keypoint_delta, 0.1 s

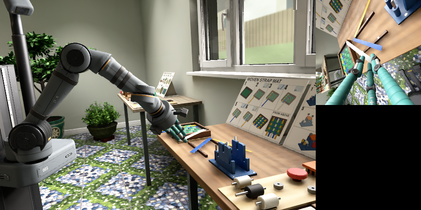R 77 312 954, 46 72 53, 42 35 -84, 23. Base. Camera 384, -1 17 98, 100 8 0

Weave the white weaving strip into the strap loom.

R495500504507502494501498500 B500500500
